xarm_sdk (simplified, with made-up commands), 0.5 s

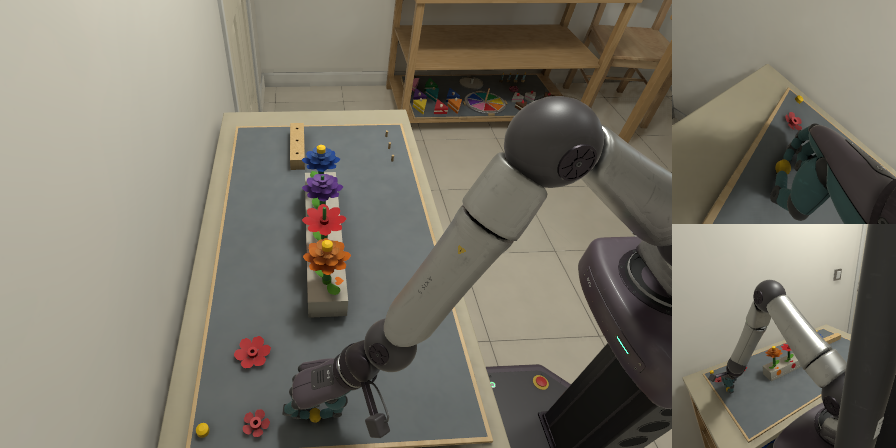R 632 99 13, 0 0 -100, 100 0 0, 7, tips 18 31 106, 18 62 108, 6 44 66, -10 41 58, -21 40 53. Base. Camera 630 415 819, -5 -69 -72, -100 6 2
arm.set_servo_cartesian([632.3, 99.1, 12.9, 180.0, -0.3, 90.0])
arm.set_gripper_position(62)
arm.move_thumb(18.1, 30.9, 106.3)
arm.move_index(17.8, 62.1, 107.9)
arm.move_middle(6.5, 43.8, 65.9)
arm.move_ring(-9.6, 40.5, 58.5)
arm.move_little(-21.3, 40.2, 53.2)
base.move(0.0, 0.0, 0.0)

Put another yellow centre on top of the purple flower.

arm.set_servo_cartesian([630.8, 77.5, 92.5, 180.1, -0.2, 89.6])
arm.set_gripper_position(0)
arm.move_thumb(18.6, 36.4, 103.8)
arm.move_index(18.9, 55.2, 104.8)
arm.move_middle(6.5, 44.9, 62.9)
arm.move_ring(-10.6, 42.1, 56.4)
arm.move_little(-21.1, 40.9, 52.1)
base.move(0.0, -0.1, 0.0)
